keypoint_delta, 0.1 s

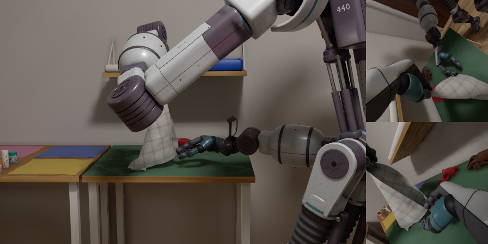R -3 390 1917, -92 34 -19, -21 -1 98, 33, tips 21 31 154, 30 84 155, 5 84 155. L -62 166 1926, -31 72 62, -95 -26 -18, 0, tips 19 -51 154, 30 -65 156, 5 -63 155. Base. Camera 1202, 0 14 99, 100 1 0

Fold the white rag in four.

R499500512502500496500500504t500500500i500500500m500500500 L500500500500500500500500500t504478492i499515494m501508496 B500500500
